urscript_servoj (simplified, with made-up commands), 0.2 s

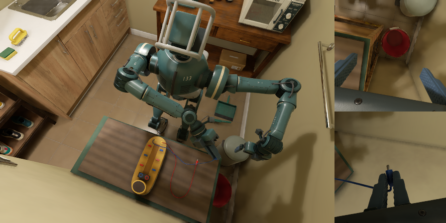R joints 121 -9 -102 85 -114 27 -44, 436 297 360, 43 79 -44, -9 52 85, 11. L joints 33 107 -35 111 -77 85 -169, 317 494 195, 0 0 -100, -1 100 0, 110. Torso joints 376. Base. Camera 636 130 1040, -42 -13 -90, -36 93 3
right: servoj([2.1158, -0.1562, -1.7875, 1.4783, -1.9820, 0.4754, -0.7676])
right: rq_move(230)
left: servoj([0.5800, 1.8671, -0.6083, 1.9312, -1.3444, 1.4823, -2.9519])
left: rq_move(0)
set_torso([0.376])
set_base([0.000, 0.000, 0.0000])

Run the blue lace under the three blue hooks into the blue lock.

right: servoj([2.0532, -0.0912, -1.8469, 1.5535, -2.1464, 0.5276, -0.6211])
right: rq_move(255)
left: servoj([0.5799, 1.8672, -0.6100, 1.9316, -1.3448, 1.4807, -2.9519])
